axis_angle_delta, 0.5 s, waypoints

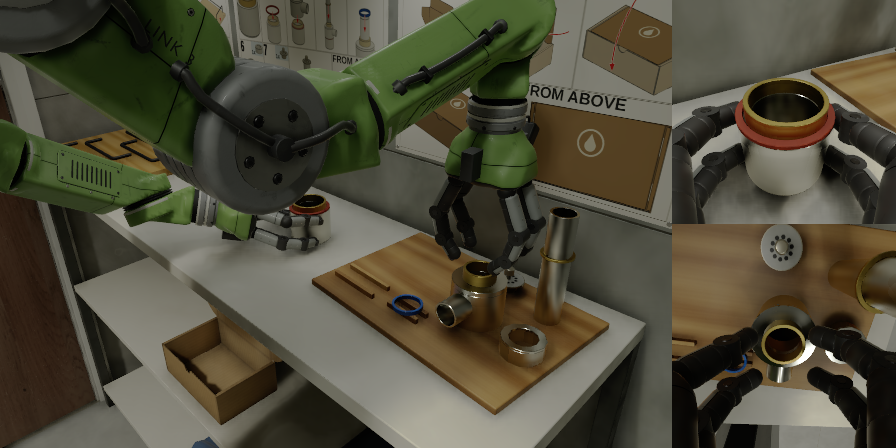R 476 -349 106, 0 0 -100, -25 -97 0, 37, tips 19 -26 147, 18 26 147, -18 26 147, -18 -26 147. L 584 -41 32, 62 -74 -26, -77 -64 -1, 56, tips 19 37 146, 18 -36 146, -18 -36 146, -18 38 146. Base. Camera -93 -475 426, 78 44 -45, 48 -88 -3

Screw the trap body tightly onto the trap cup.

right position: 0.0 0.0 -2.2; rotation: 0.04 0.11 -0.99 0.5; thumb: 0.0 0.0 0.0; index: 0.0 0.0 0.1; middle: 0.0 0.0 0.1; ring: 0.0 -0.1 0.1
left position: 0.0 0.0 0.0; rotation: -0.89 -0.44 0.11 0.2; gripper: 4.2; thumb: 0.0 -3.3 -1.1; index: 0.0 4.7 -2.0; middle: 0.0 4.8 -2.0; ring: 0.0 -4.7 -1.8
base: 0.0 0.0 0.0
